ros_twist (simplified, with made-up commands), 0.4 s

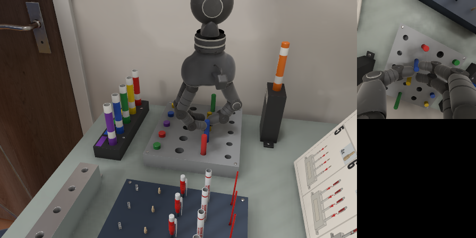R 737 -51 42, 0 0 -100, -100 -9 0, 3, tips 0 -15 158, 15 13 160, -15 9 159. Camera 633 -598 418, 6 83 -55, 100 -8 -1

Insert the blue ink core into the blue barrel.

twist: {linear: {x: -0.044, y: 0.013, z: 0.102}, angular: {x: 0.00, y: 0.00, z: 0.00}}
gripper: {position: 0.000}
thumb: {thumb_x: 0.000, thumb_y: 0.000, thumb_z: 0.000}
index: {index_x: 0.000, index_y: 0.000, index_z: 0.000}
middle: {middle_x: 0.000, middle_y: -0.004, middle_z: -0.001}
